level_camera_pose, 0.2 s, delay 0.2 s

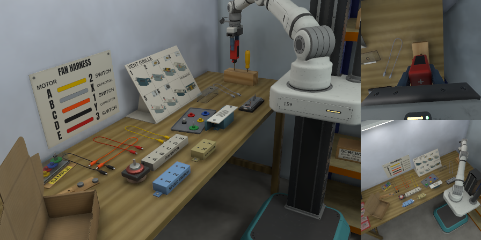R 290 442 1906, 1 100 1, 60 -1 80, 43. Base. Camera 650, -3 42 91, 100 6 0
R572611727501600501560499580043 B500500500

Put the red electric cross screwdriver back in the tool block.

R572616726500600500560500580032
